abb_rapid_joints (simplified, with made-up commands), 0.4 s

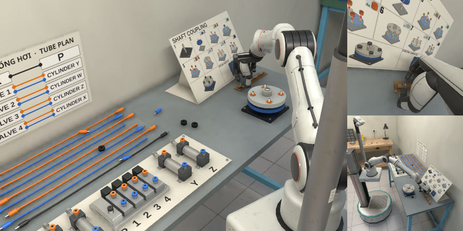R joints 30 56 60 11 35 -39, 804 -363 16, 0 0 -100, 97 -24 0, 19, tips 24 38 155, 24 95 157, 9 62 106, -14 57 94, -31 55 85. Torso joints 516. Base. Camera -376 625 880, 73 -39 -56, -50 -87 -4
MoveAbsJ [30.0,56.0,59.5,10.5,34.7,-38.6], v10, fine, tool0;
g_MoveTo 19.1;
Set_thumb [23.7,38.1,154.7];
Set_index [24.2,95.2,156.5];
Set_middle [9.1,61.8,105.6];
Set_ring [-14.0,57.0,93.6];
Set_little [-30.5,55.2,84.5];
Set_torso [515.5];
Set_base [0.0,0.0,0.0];

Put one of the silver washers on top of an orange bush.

MoveAbsJ [30.0,56.5,59.7,11.2,33.9,-39.0], v20, fine, tool0;
g_MoveTo 16.6;
Set_thumb [24.7,41.1,154.7];
Set_index [24.2,92.2,156.5];
Set_middle [8.3,61.8,106.0];
Set_ring [-14.1,57.2,93.5];
Set_little [-30.2,55.3,84.6];
Set_base [-0.1,-0.1,0.0];
